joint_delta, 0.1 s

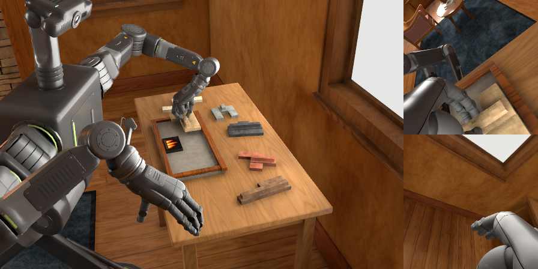R joints 134 79 -101 132 -97 83 -126, 409 -296 296, 0 0 -100, 100 0 0, 96, tips 15 -12 123, 21 106 124, 4 106 125, -13 107 122, -28 104 102. L joints 112 89 -124 95 -74 104 29, 270 512 67, 0 0 -100, 92 40 0, 11, tips 15 -35 124, 23 -60 125, 6 -60 124, -10 -43 56, -22 -42 51. Torso joints 243. Base. Camera 602 -919 910, -15 83 -54, 99 15 -4

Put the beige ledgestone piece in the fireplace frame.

R500500500500500500500500 L500498501499501500501489t502482493i499509497m500509496r500501501l501501501 B500500500
